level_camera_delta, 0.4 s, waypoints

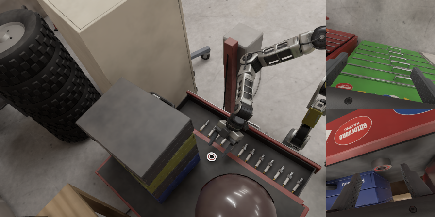R 17 1057 443, -57 67 -47, 63 0 -78, 68. L 654 866 173, 0 100 0, 74 0 -67, 110. Camera 1241, -18 82 54, 98 21 0

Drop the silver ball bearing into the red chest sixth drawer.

R468519473500500500500
